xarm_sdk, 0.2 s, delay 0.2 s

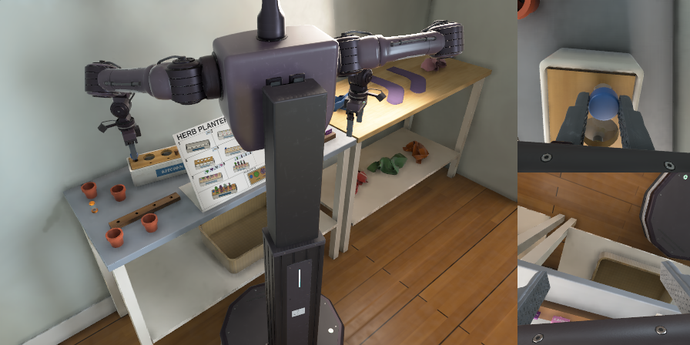R 277 -400 198, 0 0 -100, -70 72 0, 110. L 524 438 113, 0 0 -100, 99 11 0, 28. Base. Camera -915 315 985, 78 -21 -59, -29 -96 -4
right.set_servo_cartesian([277.1, -400.1, 197.6, 179.9, -0.1, -135.8])
right.set_gripper_position(850)
left.set_servo_cartesian([524.4, 438.1, 113.2, -179.8, -0.1, 96.4])
left.set_gripper_position(216)
base.move(0.0, 0.0, 0.0)

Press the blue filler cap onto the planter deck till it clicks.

right.set_servo_cartesian([277.2, -400.1, 197.5, 180.0, -0.1, -135.8])
left.set_servo_cartesian([523.3, 437.4, 96.7, -179.9, -0.1, 96.4])
left.set_gripper_position(155)
